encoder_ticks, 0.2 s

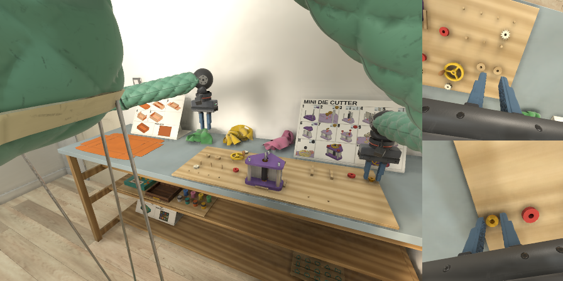R joints 25 45 -27 66 51 -80 2, 764 -644 29, 0 0 -100, 3 100 0, 26. L joints 44 24 -62 100 49 -100 59, 709 14 190, 0 0 -100, 3 100 0, 23. Torso joints 945. Base. Camera -77 -389 458, 84 41 -36, 42 -91 -5
2338,2565,1738,2803,2631,1140,2076,26,2545,2327,1347,3183,2610,913,2717,23,945,0,0,2048

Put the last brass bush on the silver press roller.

2338,2565,1738,2803,2631,1140,2076,0,2545,2327,1347,3183,2610,913,2717,23,945,0,0,2048
